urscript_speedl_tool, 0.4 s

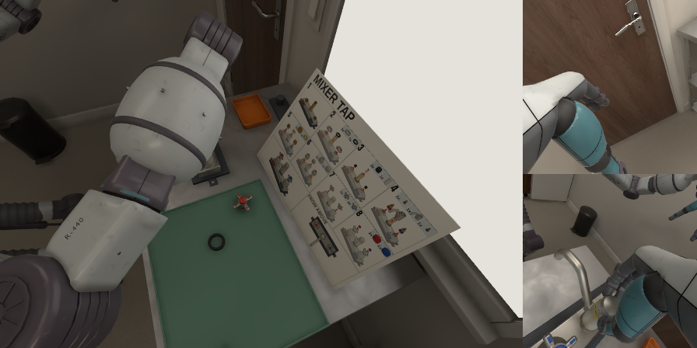R -180 475 479, 1 100 0, -76 1 65, 32, tips 22 32 153, 34 83 154, 9 84 154. L -435 412 995, 0 100 0, -91 0 -41, 119, tips 22 14 152, 30 -130 154, 6 -130 154. Base. Camera 618, 2 85 52, 100 -2 0

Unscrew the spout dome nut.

speedl(in_tool([0.000, -0.001, 0.000, 0.00, 0.01, 1.40]), a=5) # right
rq_move(180) # right
set_thumb([0.001, -0.019, 0.004]) # right
set_index([0.000, 0.014, 0.002]) # right
set_middle([0.000, 0.013, 0.002]) # right
speedl(in_tool([0.000, 0.000, 0.000, 0.00, 0.00, 0.00]), a=5) # left
rq_move(0) # left
set_thumb([0.000, 0.000, 0.000]) # left
set_index([0.000, 0.000, 0.000]) # left
set_middle([0.000, 0.000, 0.000]) # left
set_base([0.000, 0.000, 0.002])
